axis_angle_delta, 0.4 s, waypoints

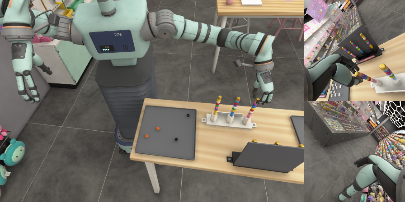R 528 -84 1250, 0 0 -100, 100 0 0, 81, tips 13 -10 103, 18 89 104, 3 90 105. L 395 591 988, -1 0 -100, -95 -32 1, 17, tips 14 -24 105, 20 -53 105, 6 -54 105. Base. Camera 866 249 1592, -62 -9 -78, -3 100 -9

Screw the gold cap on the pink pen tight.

right position: 0.0 0.0 0.0; rotation: -0.02 -1.00 0.10 0.1
left position: 0.1 -0.2 0.1; rotation: 0.00 0.00 1.00 48.7; gripper: 1.8; thumb: -0.1 -0.1 0.0; index: 0.0 -0.1 0.0; middle: 0.0 -0.1 0.0
base: 0.0 0.0 0.0
